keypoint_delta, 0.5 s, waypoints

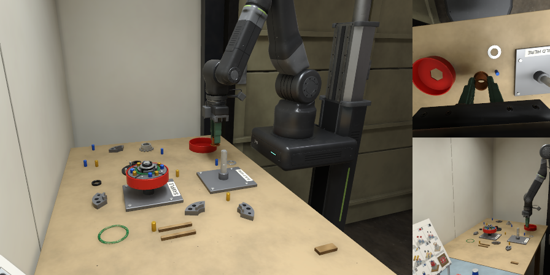R 35 312 950, 0 100 0, 30 0 -95, 24. Base. Camera 395, 0 31 95, 100 -1 0

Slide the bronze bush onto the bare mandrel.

R517446359508500477493499522 B500500500
